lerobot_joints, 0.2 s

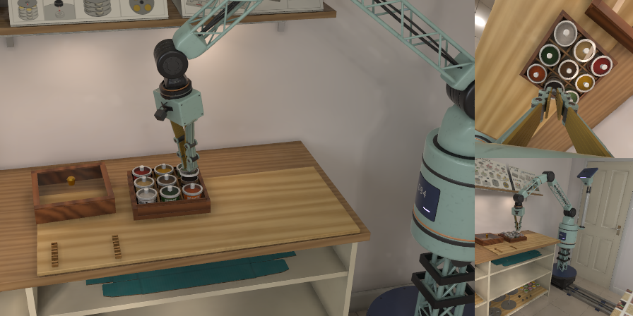R joints 7 48 84 -7 57 -31, 865 -134 127, -15 -8 -98, 47 -88 0, 12. Torso joints 158. Camera 1190 1565 1066, -24 -85 -47, -97 26 2
{"j1.pos": 6.8, "j2.pos": 47.9, "j3.pos": 83.9, "j4.pos": -7.0, "j5.pos": 56.7, "j6.pos": -30.6, "grip.pos": 7, "t1.pos": 158.2}

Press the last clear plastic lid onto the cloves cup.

{"j1.pos": 6.8, "j2.pos": 48.6, "j3.pos": 84.1, "j4.pos": -7.1, "j5.pos": 55.7, "j6.pos": -30.4, "grip.pos": 0, "t1.pos": 158.2}
